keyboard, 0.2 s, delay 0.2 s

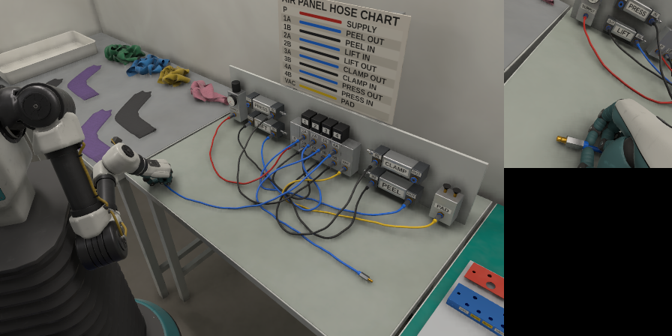R -374 860 1013, -10 98 17, 85 0 52, 0, tips 18 37 104, 19 54 106, 7 44 71, -10 40 63, -21 40 56. Base. Camera 854, -5 63 78, 100 7 0

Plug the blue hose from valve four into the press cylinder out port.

> r14 thumb -1 -5 6 index -1 4 5 middle 0 0 -3 ring 0 0 -1 little 0 1 -1
